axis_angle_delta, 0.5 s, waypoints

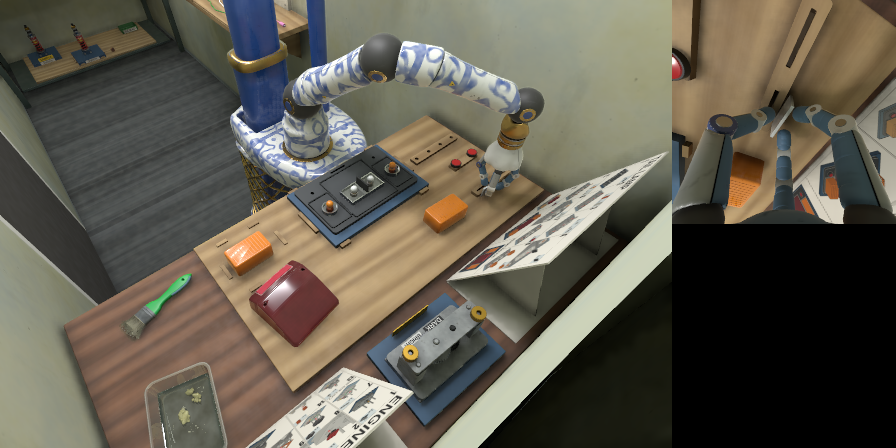R 562 245 805, 0 0 -100, 100 -9 0, 25, tips 0 -20 146, 18 10 147, -18 10 147. Base. Camera 878 -520 1574, -49 37 -79, 63 78 -2

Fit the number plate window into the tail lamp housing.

position: 0.0 0.0 0.0; rotation: 0.60 -0.78 -0.16 0.1; gripper: 1.6; thumb: 0.0 0.5 0.0; index: -0.5 -0.2 0.0; middle: 0.4 -0.3 0.0
base: 0.0 0.0 0.0
